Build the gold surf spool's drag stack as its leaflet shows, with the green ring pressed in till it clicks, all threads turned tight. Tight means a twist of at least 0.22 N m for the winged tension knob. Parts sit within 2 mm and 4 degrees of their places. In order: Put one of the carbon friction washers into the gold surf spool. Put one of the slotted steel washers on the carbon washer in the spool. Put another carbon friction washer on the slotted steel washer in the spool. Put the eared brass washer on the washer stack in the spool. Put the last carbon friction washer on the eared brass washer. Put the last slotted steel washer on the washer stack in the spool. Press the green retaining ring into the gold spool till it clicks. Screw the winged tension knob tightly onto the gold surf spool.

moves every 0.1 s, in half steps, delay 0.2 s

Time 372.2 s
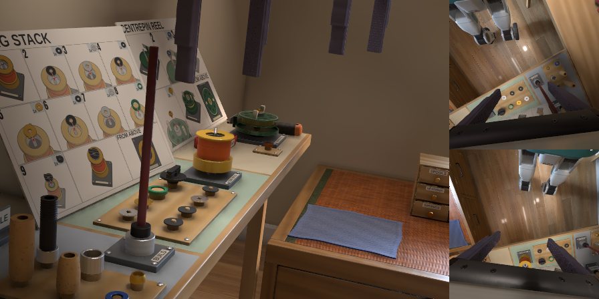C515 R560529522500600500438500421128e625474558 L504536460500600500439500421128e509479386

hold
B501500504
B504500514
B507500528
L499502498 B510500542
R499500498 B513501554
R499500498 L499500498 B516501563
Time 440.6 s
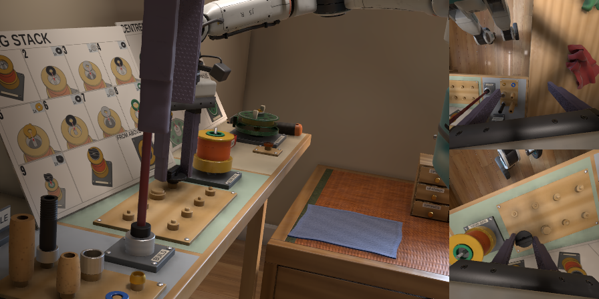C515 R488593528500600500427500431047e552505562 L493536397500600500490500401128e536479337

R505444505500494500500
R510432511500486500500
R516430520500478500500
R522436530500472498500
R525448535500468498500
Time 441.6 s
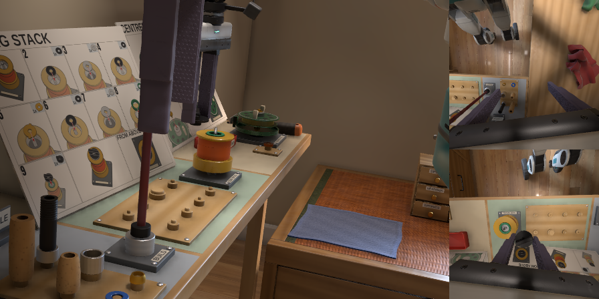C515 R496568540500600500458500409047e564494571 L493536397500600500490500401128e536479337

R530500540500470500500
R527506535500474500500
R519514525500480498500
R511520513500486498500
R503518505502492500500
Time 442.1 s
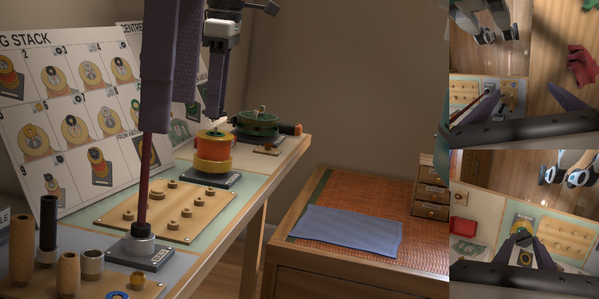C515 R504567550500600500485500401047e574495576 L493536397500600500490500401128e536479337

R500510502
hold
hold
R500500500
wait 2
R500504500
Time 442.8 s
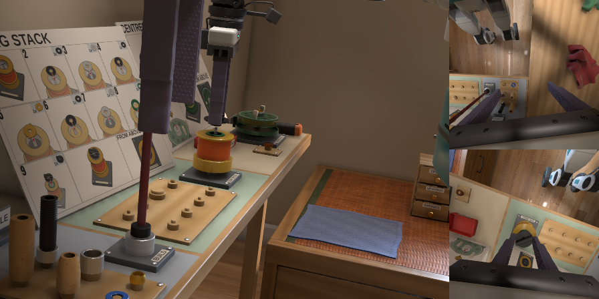C515 R505570551500600501490501400047e575496577 L493536397500600500490500401128e536479337

R500506500
R502510500
R502514500
R500518500
R498516500
R500512500
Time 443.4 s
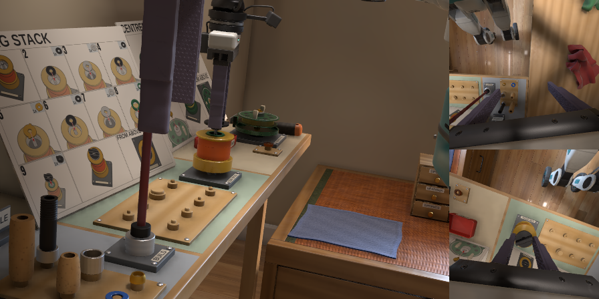C515 R505572551500600500490500400047e575497577 L493536397500600500490500401128e536479337

R500508500
R500504500
hold
hold
R500502500500526500500
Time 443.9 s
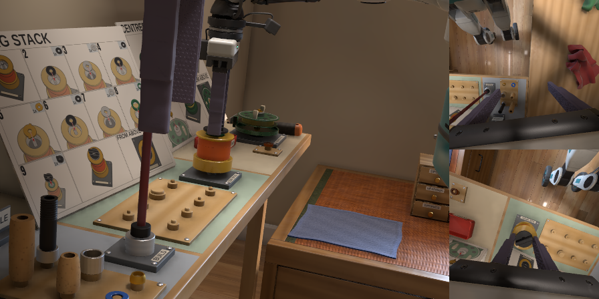C515 R505575551500600500490500400047e575498577 L493536397500600500490500401128e536479337

R500502500500554500500
R500502500500578500500
R500502500500594500500
R500502500500602500500e502496500
R500502500500604502500
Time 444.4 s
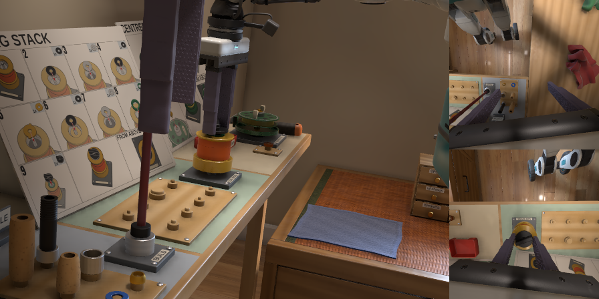C515 R505575551500600500448500414047e575498577 L493536397500600500490500401128e536479337

R500502500500604500500
R500502500498604500500
R500502500500604502500e502496500 Le502500500
R500502500500604500500
R500502500500604500500
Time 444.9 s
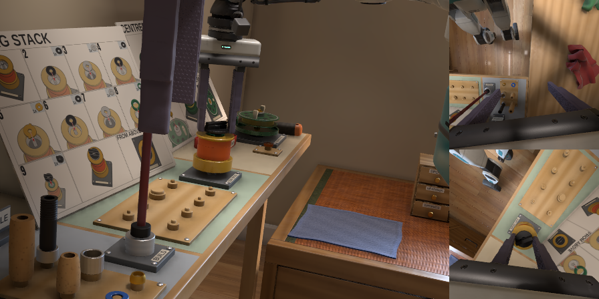C515 R505575551500600500400500494047e575498577 L493536397500600500490500401128e536479337

R500502500500604502500
R500502500500604502500
R500500500500604500500
R500500500500602500500e500496500
R500500500500602500500
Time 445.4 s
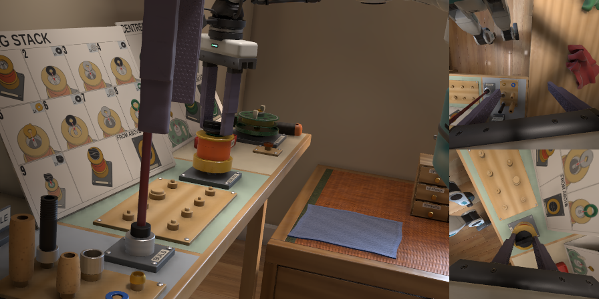C515 R505575551500600500439500580047e575498577 L493536397500600500490500401128e536478337

R500500500500604500500
R500500500500604500500
R500500500500604500500e500496498
R500500500500604500500
R500500500500604500500
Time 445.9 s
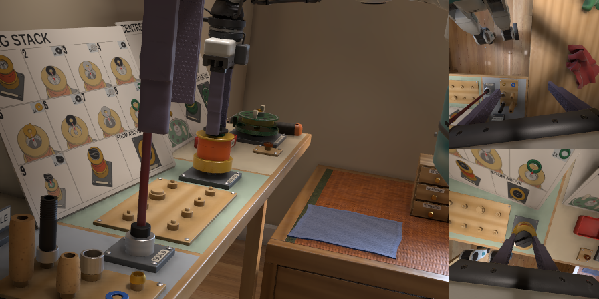C515 R505575551500600500531500595047e575498577 L493536397500600500490500401128e536478337

R500500500500604500500
R500500500500602500500
R500500500500602500500e497494497
R500500500500604500500
R500500500500604500500
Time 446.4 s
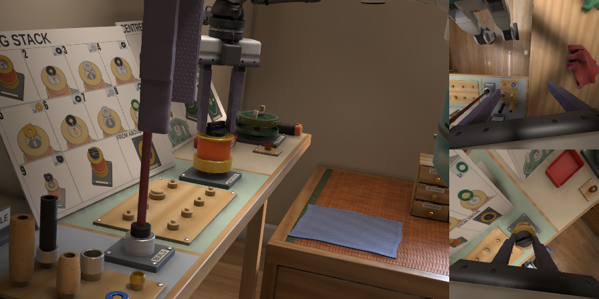C515 R505575551500600500593500537047e575498577 L493536397500600500490500401128e536478337

R500500500500604500500
R500500500500600500500
R500500500500586500500
R500500500500568500510
R500500500500538500507e500496500
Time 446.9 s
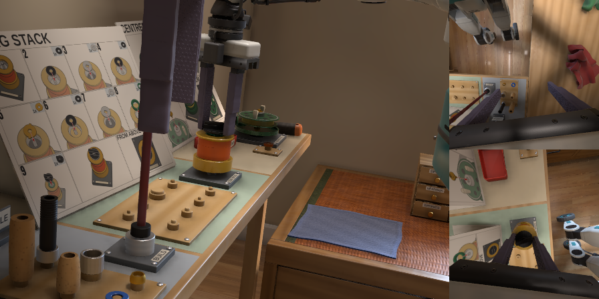C515 R505576551500600500579500439047e575498577 L492536397500600500490500401128e536479337

R500500500500514500500
hold
hold
hold
R500500500500472500500
R500500500500442500500
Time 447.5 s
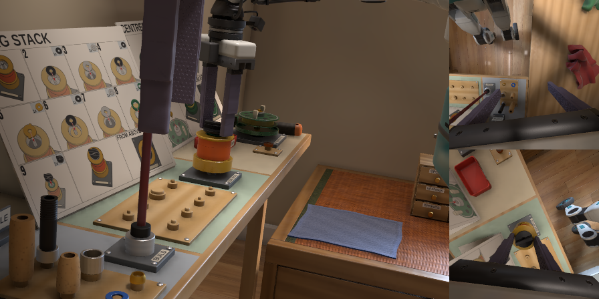C515 R505576551500600500562500421054e575497577 L493536397500600500490500401128e536478337

R500500500500418500500
R500500500500404500500
R500500500500396500500e499494498
R500500502500394500500
R500498500500394500500
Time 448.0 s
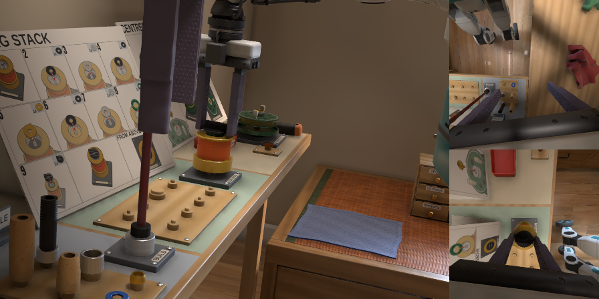C515 R505576551500600500594500467054e575498577 L493536397500600500490500401128e536478337

R500500500500394500500
R500502500500394500500
R500500500500394500500
R500498500500394500500e502494500
R500500500500394500500
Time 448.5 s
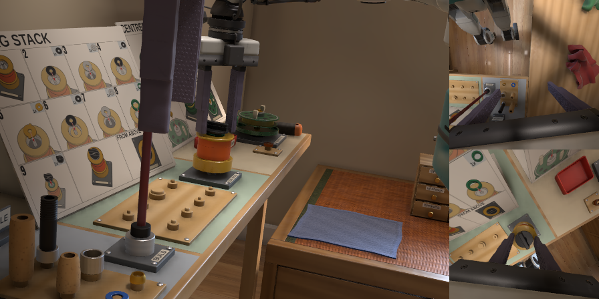C515 R505576551500600500579500561054e575498577 L493536397500600500490500401128e536479337

R500500500500394500500
R500502500500392500500
R500500500500392500500
R500500500500394500500
R500500500500394500500e502496500
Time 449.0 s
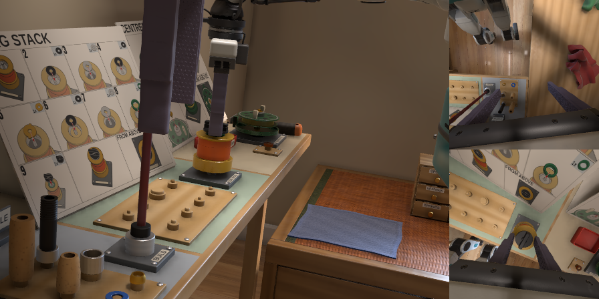C515 R505576551500600500491500600054e575498577 L492536397500600500490500401128e536478337

R500500500500394500500
R500500500500394500500
R500500500500394500500
R500500500500394500500
R500500500500394500500e498496500 Le502500500
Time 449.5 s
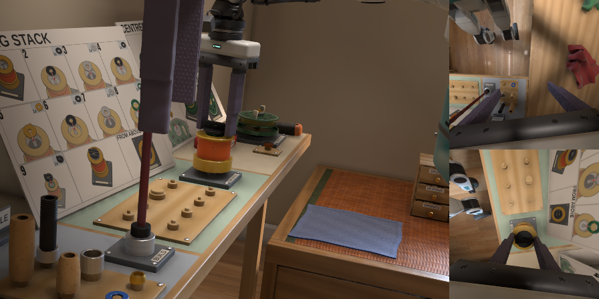C515 R505576551500600500412500547054e575498577 L493536397500600500490500401128e536478337

R500500500500394500500 Le500506500
R500498500500394500500
R500500500500394500500
R500500500500396500500
R500500500500412498500
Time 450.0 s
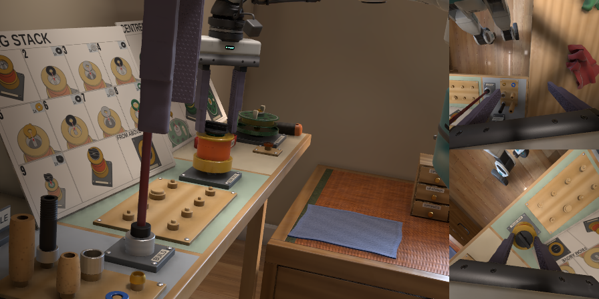C515 R505575551500600500413500451054e575498577 L492536397500600500490500401128e536479337

R500500500500432500500
R500500500500460500500
hold
hold
R500500500500502500486
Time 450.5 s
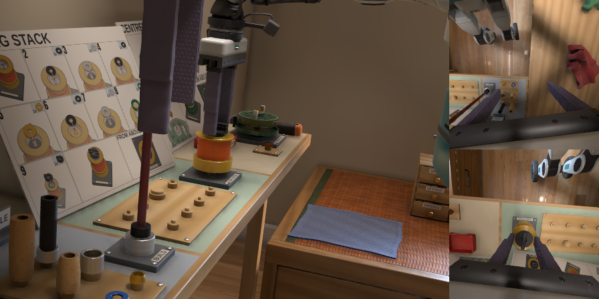C515 R505575551500600500466500406054e575498577 L492536397500600500490500401128e536479337

hold
hold
hold
hold
hold
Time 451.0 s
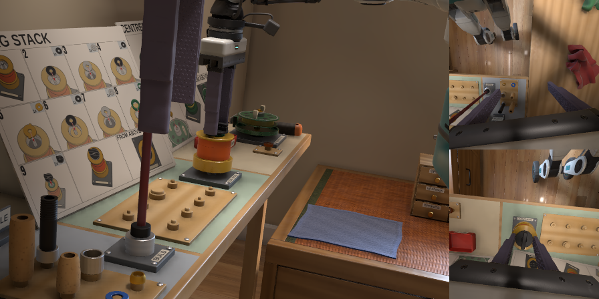C515 R505575551500600500466500406047e575498577 L493536397500600500490500401128e536479337

R500500500500526500500e497492497
R500500500500556500504
R500500500500580500500
R500500500500598500500
R500500500500606500500
R500500500500606500500
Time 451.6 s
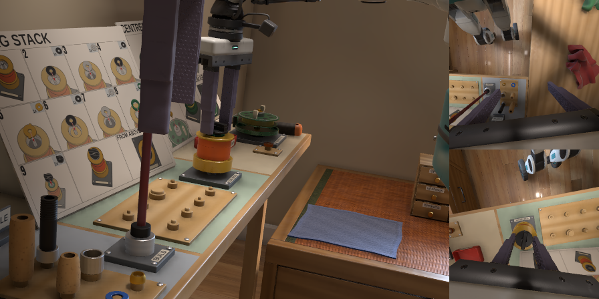C515 R505575551500600500435500424047e575498577 L493536397500600500490500401128e536479337

R500500500500606500500e500498500
R500500500500606500500
R500500500500606500500
R500500500500606500500
R500500500500608500500e497494497
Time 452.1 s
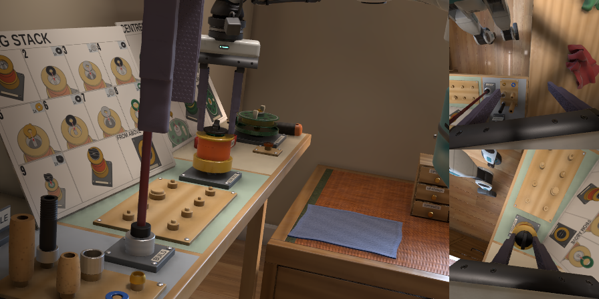C515 R505576551500600500401500513047e575498577 L492536397500600500490500401128e536479337

R500500500500608500500
R500500500500606500500
R500500500500606500500
R500500500500606500500
R500500500500606500500
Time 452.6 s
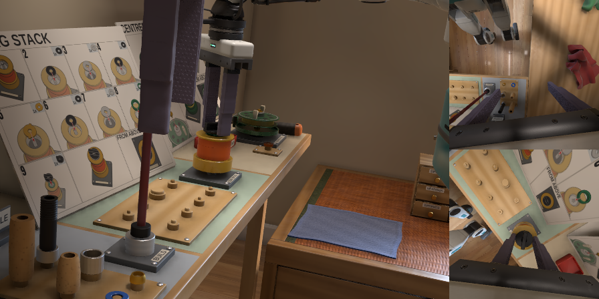C515 R505576551500600500457500591047e575498577 L493536397500600500490500401128e536479337

R500500500500608500500e500496500
R500500500500608500500
R500500500500606500500
R500500500500606500500
R500500500500606500500e500494498
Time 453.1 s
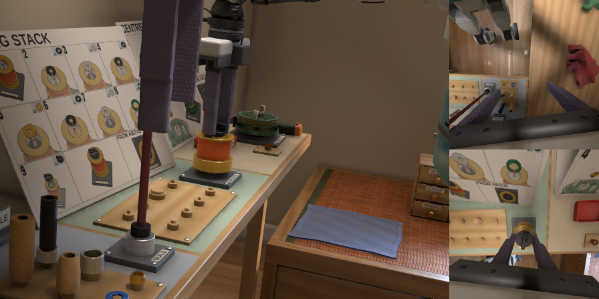C515 R505576551500600500553500585047e575498577 L492536397500600500490500401128e536478337

R500500500500606500500
R500500500500608500500
R500500500500608500500
R500500500500606500500
R500500500500604500500
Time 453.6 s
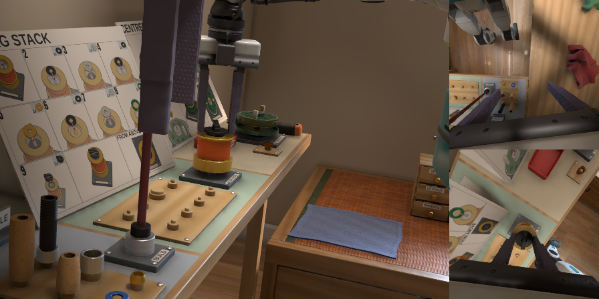C515 R505576551500600500600500501047e575497577 L492536397500600500490500401128e536479337

R500500500500590500500e502496500
R500500500500568500510
R500500500500538500507
hold
hold
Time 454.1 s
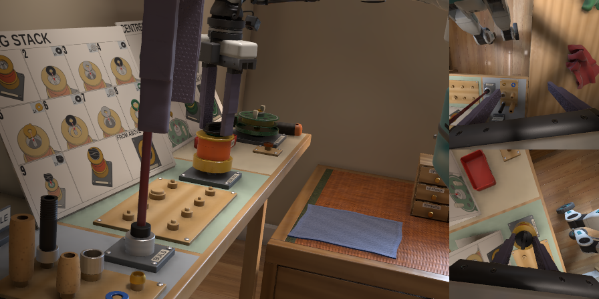C515 R505576551500600500570500428047e575497577 L492536397500600500490500401128e536479337

hold
hold
hold
hold
R500498500500474500500
R500498500500444500500
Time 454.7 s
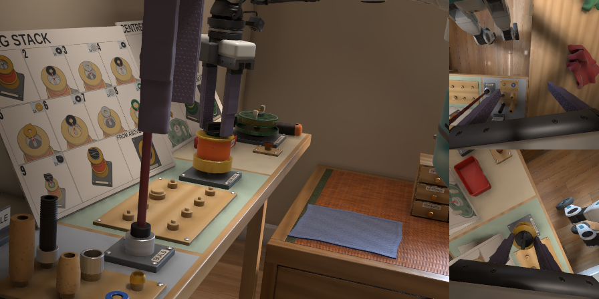C515 R505576551500600500562500421054e575497577 L493536397500600500490500401128e536479337

R500500500500420500500
R500502500500404500500
R500502500500396500500e502496500
R500500500500394500500
R500498500500392500500
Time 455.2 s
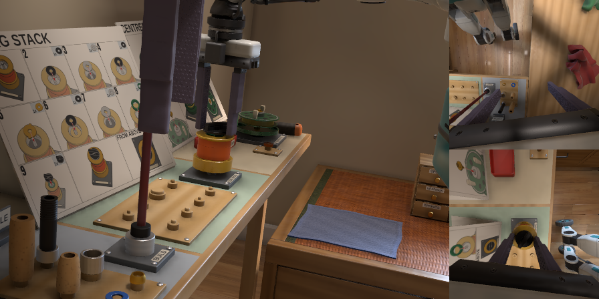C515 R505575551500600500590500457054e575498577 L493536397500600500490500401128e536479337

R500500500500392500500
R500500502500394502500
R500500502500394502500e502496500 Le502500500
R500500500500394500500
R499500498500394500500
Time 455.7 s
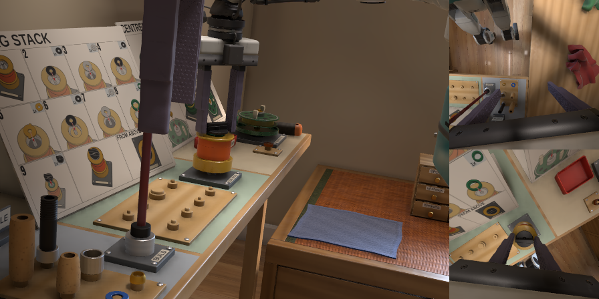C515 R505575551500600500579500561054e575498577 L492536397500600500490500401128e536478337

R500500500500394500500
R500500500500394500500
R500500500500394500500
R500500500500394500500e502498500
R502500500500394500500
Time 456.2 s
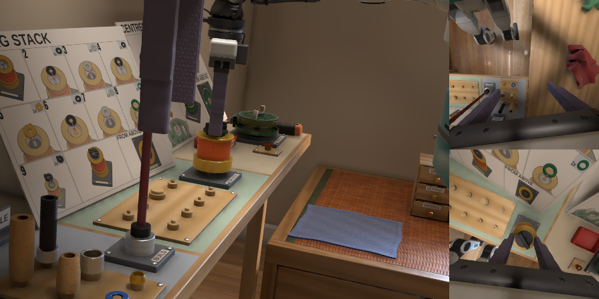C515 R505575551500600500492500600054e575498577 L493536397500600500490500401128e536478337

R500500500500394500500
R500500500500394500500
R500500500500394500500e499494498
R500500500500394500500
R498498500500394500500
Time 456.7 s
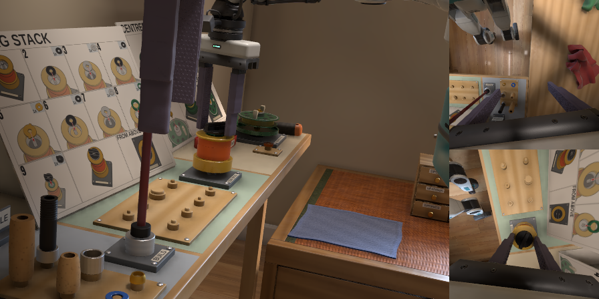C515 R505575551500600500412500548054e575498577 L493536397500600500490500401128e536478337

R500500500500394500500
R500500500500394500500
R502500500500394500500
R500502502500396500500e500498500
R500500502500410500500
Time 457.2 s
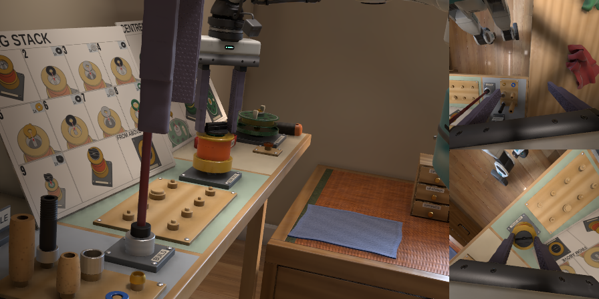C515 R505575551500600500408500461054e575498577 L492536397500600500490500401128e536478337

R500500500500432500500
R500500498502462500500
hold
R500500500500498500500
R500500500500500500486
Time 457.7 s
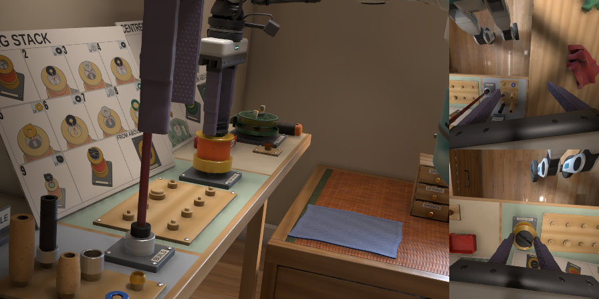C515 R505576551500600500465500406054e575498577 L493536397500600500490500401128e536478337

hold
R500500500
hold
hold
hold
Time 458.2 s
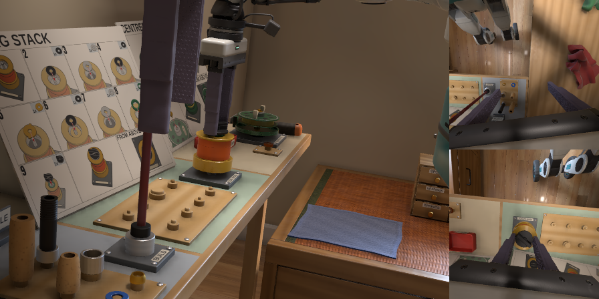C515 R505576551500600500466500406047e575498577 L493536397500600500490500401128e536478337

hold
R500500500500500500504
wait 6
R500500500498528500500
R500500500498556500500
R500500500500580500500e499494498
R500500500500596500500
R500500500500604500500
R500500500500606500500
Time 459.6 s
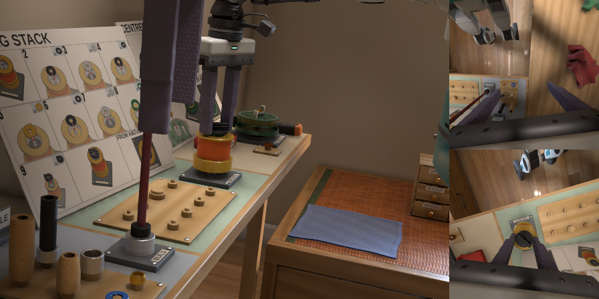C515 R505576551500600500427500431047e575498577 L493536397500600500490500401128e536478337

R500500500500606500500
R500500500500606500500
R500500500500606500500e502496500
R500500500500606500500 Le498506500
R500500500500606500500
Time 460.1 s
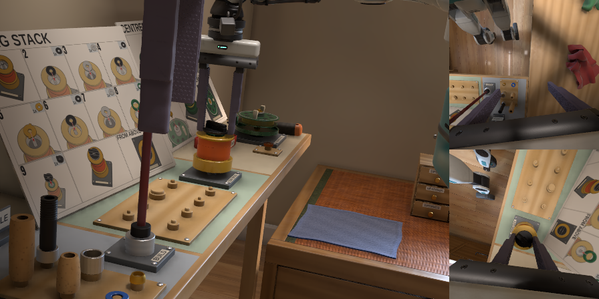C515 R505576551500600500403500523047e575498577 L492536397500600500490500401128e536478337

R500500500500606500500e502498500
R500500500500606500500
R500500500500606500500
R500500500500606500500
R500500500500606500500e500494498
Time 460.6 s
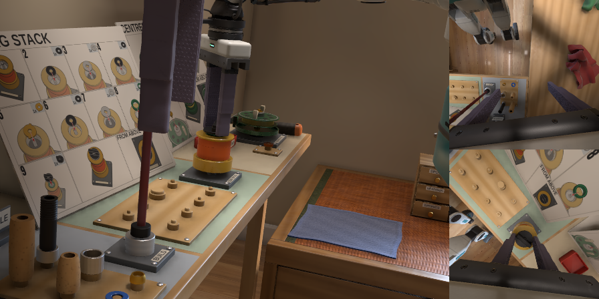C515 R505576551500600500466500594047e575498577 L493536397500600500490500401128e536479337

R500500500500604500500
R500500500500604500500
R500500500500606500500
R500498500500606500500
R500498500500606500500
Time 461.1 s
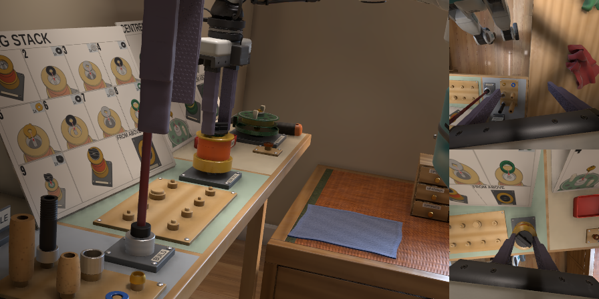C515 R505576551500600500560500580047e575497577 L493536397500600500490500401128e536479337

R500498500500606500500e498494500 Le500500500
R500498500500606500500
R500498500500606500500
R500498500500606500500
R500498500500604500500
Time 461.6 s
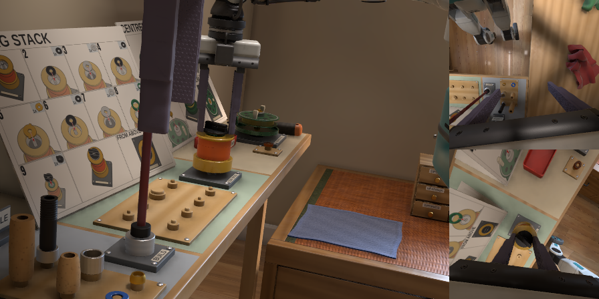C515 R505576551500600500600500494047e575497577 L492536397500600500490500401128e536479337

R500498500500588500500
R500498500500568500510e498494500 Le500500500
R500498500500538500507
R500498500500514500500
hold
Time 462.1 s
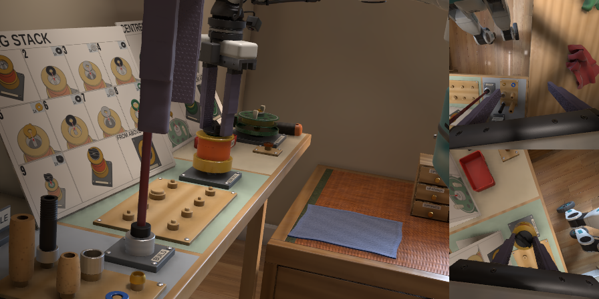C515 R505576551500600500566500425047e575497577 L492536397500600500490500401128e536479337

hold
hold
hold
hold
hold
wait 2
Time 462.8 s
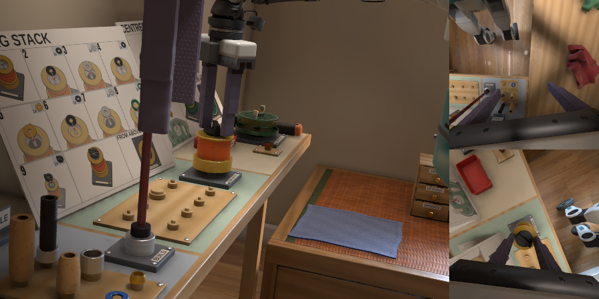C515 R505575551500600500564500423054e575497577 L493536397500600500490500401128e536479337

R500500500500472500500
R500500500500442500500
R500500500500420500500
R500500500500404500500
R500500500500396500500
R500502502500394500500e498496500 Le500500500
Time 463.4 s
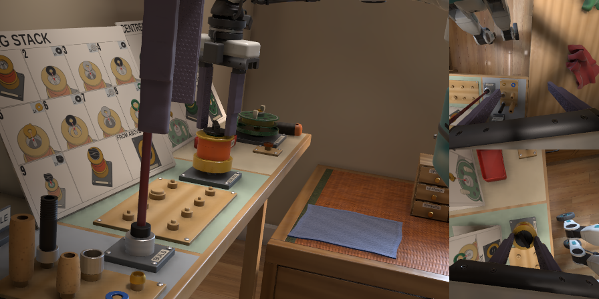C515 R505575551500600500587500451054e575497577 L493536397500600500490500401128e536479337

R500502502500392500500
R500500500500392500500
R500500498500394500500
R500500498500394500500
R500500500500392500500
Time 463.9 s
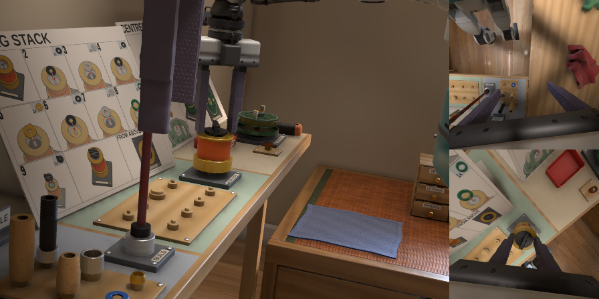C515 R505576551500600500588500547054e575498577 L493536397500600500490500401128e536479337

R500500500500392500500e502496500
R500498502500394502500
R500498500500394502500
R500500500500394500500
R500500500500394500500
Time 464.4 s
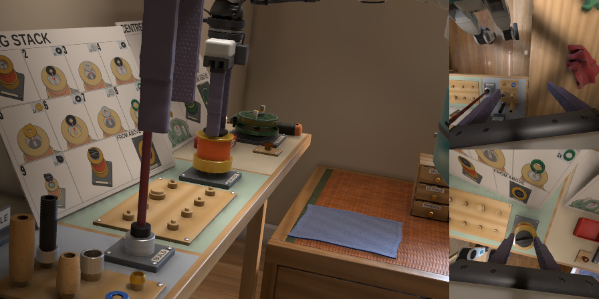C515 R505575551500600500508500600054e575498577 L492536397500600500490500401128e536478337

R500502500500394500500e498496500 Le502500500
R500502500500394500500
R498498500500394500500
R500498500500394500500
R502500500500392500500
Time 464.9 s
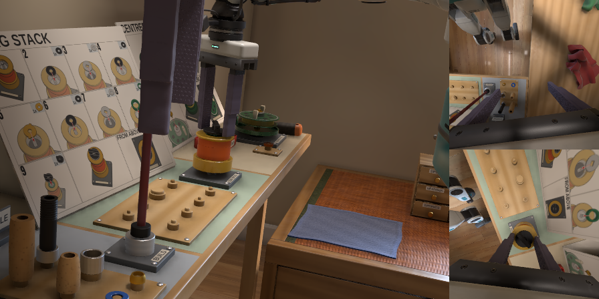C515 R505576551500600500421500561054e575498577 L493536397500600500490500401128e536479337

R502502500500392500500e500498500
R500500500500394500500
R498500500500394500500
R498500500500394500500
R500500500502396500500
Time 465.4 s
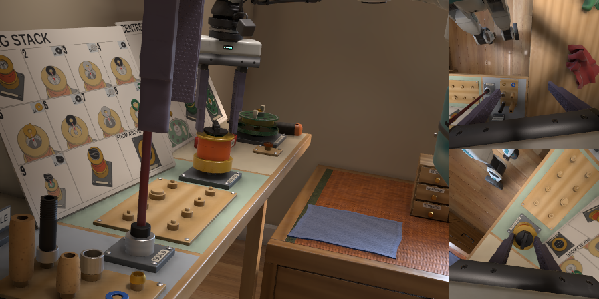C515 R505576551500600500406500466054e575498577 L492536397500600500490500401128e536478337

R502500500502410500500e498494500 Le502500500
R502500500500432500500
R500498500500462500500
hold
hold
